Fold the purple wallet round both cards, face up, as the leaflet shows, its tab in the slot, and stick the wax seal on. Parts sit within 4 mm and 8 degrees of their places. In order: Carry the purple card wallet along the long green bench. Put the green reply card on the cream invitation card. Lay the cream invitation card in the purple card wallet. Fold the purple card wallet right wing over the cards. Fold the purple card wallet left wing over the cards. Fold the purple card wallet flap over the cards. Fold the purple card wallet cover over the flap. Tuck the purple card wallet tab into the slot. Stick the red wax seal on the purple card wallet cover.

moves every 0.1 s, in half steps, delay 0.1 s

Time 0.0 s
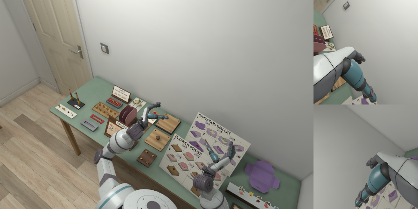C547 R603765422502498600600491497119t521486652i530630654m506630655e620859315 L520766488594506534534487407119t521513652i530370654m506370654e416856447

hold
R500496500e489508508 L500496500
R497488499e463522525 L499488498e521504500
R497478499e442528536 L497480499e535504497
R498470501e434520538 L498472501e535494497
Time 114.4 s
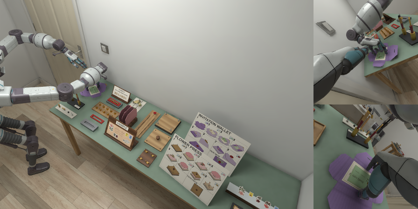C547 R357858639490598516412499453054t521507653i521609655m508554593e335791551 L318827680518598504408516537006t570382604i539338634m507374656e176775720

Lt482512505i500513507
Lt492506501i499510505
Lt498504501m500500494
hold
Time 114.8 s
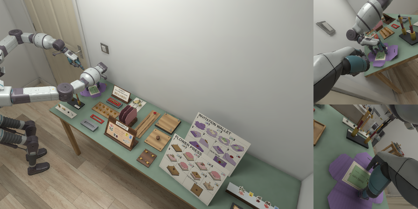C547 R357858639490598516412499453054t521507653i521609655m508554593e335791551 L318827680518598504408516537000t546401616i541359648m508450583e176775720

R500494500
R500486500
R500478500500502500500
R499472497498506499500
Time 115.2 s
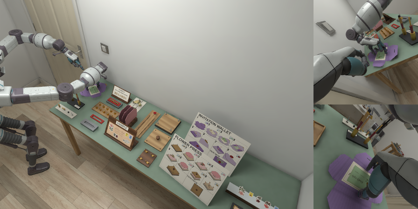C547 R357857640490598516412499453054t521507653i521609655m508554593e335790550 L318827680518598504408516537000t545404617i540364650m508450580e176775720

R500470496499512497500
R500472496497518496500
R500480496496526495500
R500486496496532495500
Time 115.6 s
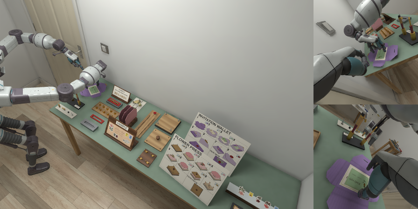C547 R357851639493599516408500460054t521507653i521609655m508554593e337788546 L318827680518598504408516537000t545404617i540364650m508450580e176775720

R499490493496534495500e513496462
R499490493496534495500e514492460
R499490493496534495500
R499492493496534495500
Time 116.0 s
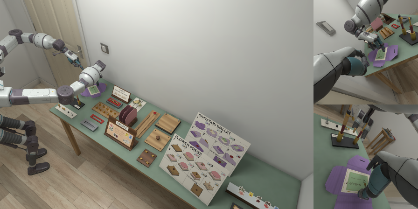C547 R357848637501599512401503484054t521507653i521609655m508554593e340787538 L318827680518598504408516537000t545404617i540364650m508450580e176775720

R503490495496534495500
R503492495497534496500
R504492497501534498500
R505494498502534501500e506498463
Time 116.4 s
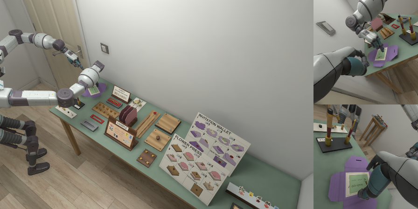C547 R358846636508599507401507511054t521507653i521609655m508554593e342788531 L318827680518598504408516537000t545404617i540364650m508450580e176775720

R507494499502536501500
R506494501504536502500
R506496501505534503500
R508496502504534502500
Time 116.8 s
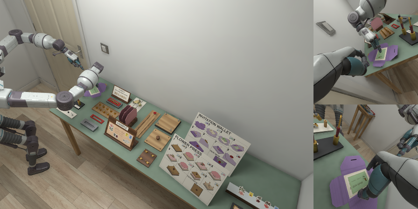C547 R359845636509599506407506537054t521507653i521609655m508554593e343788523 L318827680518598504408516537000t545404617i540364650m508450580e176775720

R508496502504536502500
R506496501505536503500e504500462
R507496499505534503500
R509494500504534502500
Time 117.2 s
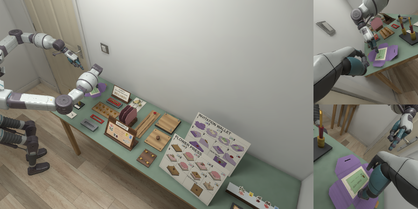C547 R361844636509599506420503561054t521507653i521609655m508554593e344789515 L318827680518598504408516537000t545404617i540364650m508450580e176775720

R509494500504536502500
R509494500504536502500
R511496497504534500500
R514498491504534500500e501494460
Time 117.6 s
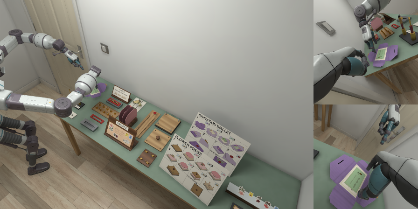C547 R363842636508600505440501580054t521507653i521609655m508554593e344789508 L318827680518598504408516537000t545404617i540364650m508450580e176775720

R518500487504536502500e500492457
R523500483504536502500e499494459
R526502480504534500500e498494456
R527502478504534500500
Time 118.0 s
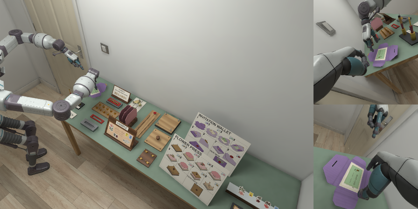C547 R366842634509599505463499593054t521507653i521609655m508554593e344787500 L318827680518598504408516537000t545404617i540364650m508450580e176775720

R528502476504534502500
R527500478504534502500
R528502476504536500500
R527502478504536500500
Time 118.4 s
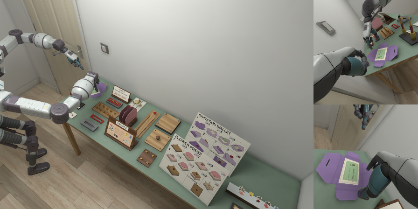C547 R373843629509599505489496599054t521507653i521609655m508554593e344786492 L318827680518598504408516537000t545404617i540364650m508450580e176775720

R527502478504536502500e497488471 L505504498
R527500478504534502500 L512508495
R528500476504534502500 L522514489
R521506477503534504500 L529518484
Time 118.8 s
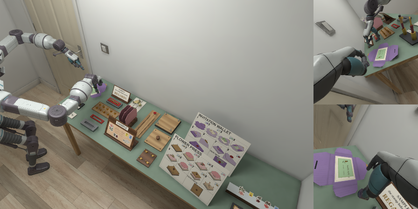C547 R379843624509599505516493598054t521507653i521609655m508554593e343784485 L319827679519598504408516537000t545404617i540364650m508450580e177775720

R517504477503534506500 L540524480
R509504478503532511500 L548530478
R502506479504530513500 L552534473
R496508478505530516500e495502479 L554534474
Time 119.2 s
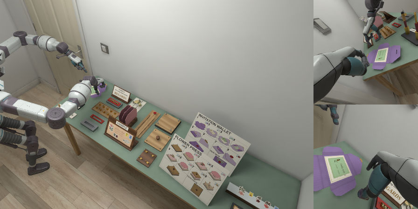C547 R382844619504600506541493591054t521507653i521609655m508554593e342786481 L327833675518598504408515537000t545404617i540364650m508450580e187779719

R492508476505528521500 L554534474500500500500
R490506477505528521500 L554534474499500502500
R490510477505528521500 L551534475500502504500e564512486
R491508475505528521500 L549534476500504509500
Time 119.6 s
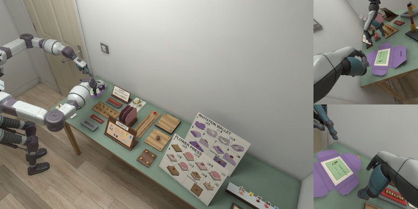C547 R380845614491599510561497580054t521507653i521609655m508554593e340787476 L339840669517598503408515537000t545404617i540364650m508450580e200784717

R488510476505528521500 L545532478498504512500
R490508477505528521500 L539530482497506514500
R491508477504524518500 L532526487497506514500
R491506482505520516500 L526522489498504512500
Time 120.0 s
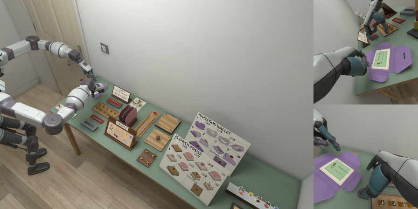C547 R378847609479596517576505565054t521507653i521609655m508554593e338789471 L348848665508600501409507540000t545404617i540364650m508450580e215786713

R492506489502516513500 L518516491500502509500
R496502491501510507500e497496492 L512510495499502506500
R498500495501504503500e498494495
Re499496497 L500502500
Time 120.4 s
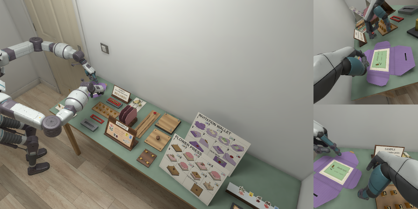C547 R376848606472593522583511555054t521507653i521609655m508554593e337790468 L352852663500600500409500542000t545404617i540364650m508450580e223787710

hold
hold
R499502502t500503500i500499500 L500508500
Rt500506500i500495500 L500518500
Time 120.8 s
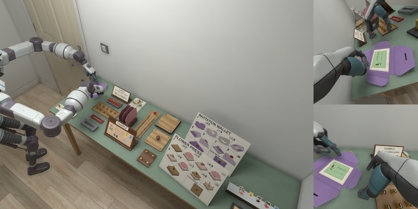C547 R376848606472593522583512555054t521507653i521609655m508554593e337790467 L352852663500600500409500542000t545404617i540364650m508450580e223787709

R497504501t500509500i500492500 L500528500502502501500
R498506499500502500500t500511500i500489500 L500534500
R498508499t500511500i501489500 L500534500
R500508500t500510500i501489500 L500526500
